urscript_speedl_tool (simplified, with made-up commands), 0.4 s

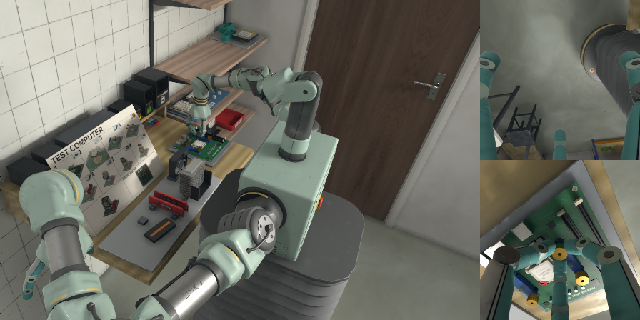R -70 963 1441, 0 100 0, 100 0 3, 13, tips 0 -15 146, 13 7 146, -12 7 146. L -255 704 473, 0 100 0, 9 0 100, 142, tips 0 82 147, 71 -41 147, -71 -41 147. Base. Camera 1011, 7 60 79, 99 -12 0

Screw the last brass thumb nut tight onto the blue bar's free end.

right: speedl(in_tool([0.000, 0.000, 0.000, 0.01, 0.00, 2.09]), a=5)
right: rq_move(255)
right: set_thumb([0.000, 0.000, 0.000])
right: set_index([0.000, 0.000, 0.000])
right: set_middle([0.000, 0.000, 0.000])
left: speedl(in_tool([0.000, 0.001, 0.000, 0.00, 0.00, 0.00]), a=5)
left: rq_move(0)
left: set_thumb([0.000, 0.000, 0.000])
left: set_index([0.000, 0.000, 0.000])
left: set_middle([0.000, 0.000, 0.000])
set_base([0.000, 0.000, 0.000])
